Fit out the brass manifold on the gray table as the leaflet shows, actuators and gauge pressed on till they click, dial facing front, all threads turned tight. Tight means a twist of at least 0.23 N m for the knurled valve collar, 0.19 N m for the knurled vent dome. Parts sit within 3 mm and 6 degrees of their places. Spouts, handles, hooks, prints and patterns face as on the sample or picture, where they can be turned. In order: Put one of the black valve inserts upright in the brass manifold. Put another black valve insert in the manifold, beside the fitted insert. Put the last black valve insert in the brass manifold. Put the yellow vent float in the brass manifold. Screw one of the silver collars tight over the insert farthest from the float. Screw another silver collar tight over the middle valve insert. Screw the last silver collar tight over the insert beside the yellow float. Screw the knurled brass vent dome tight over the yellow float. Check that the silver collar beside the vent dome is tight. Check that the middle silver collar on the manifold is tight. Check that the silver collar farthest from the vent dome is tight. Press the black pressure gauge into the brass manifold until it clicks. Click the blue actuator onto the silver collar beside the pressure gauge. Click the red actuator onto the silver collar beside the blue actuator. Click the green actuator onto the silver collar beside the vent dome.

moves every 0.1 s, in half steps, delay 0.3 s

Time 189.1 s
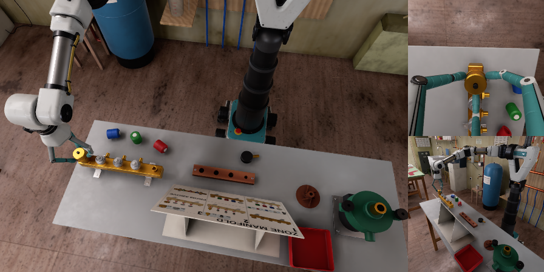C562 R384705340500600501554500584044t500472699i524514700m475514699e420603421

Rt500503499i494496498m504498498
R503496503498506501500t500509498i486491496m511494496
R503498503498546501500t500510498i485491496m512493496
R503496503500590500500t500511498i484490495m514492496
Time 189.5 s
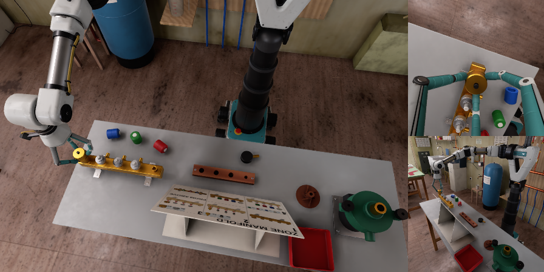C562 R384705340500600501535499594040t500473699i523514700m478513700e420603421

R503496501500622500500t500512497i483490494m515491495e505502484
R503498501500634500500
R503496503500636500500
R503496503500638500500t500513496i481488493m517490494e504500488
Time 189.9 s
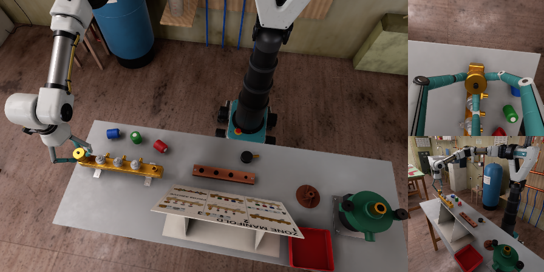C562 R384705340500600500563500578036t500475699i521513700m479512699e420603422

R503498503500638500500t500515495i479487492m520489493
R503496503500638500500t500517495i478485492m522488492
R503496503500636500500e504502486
R503496503500636500500
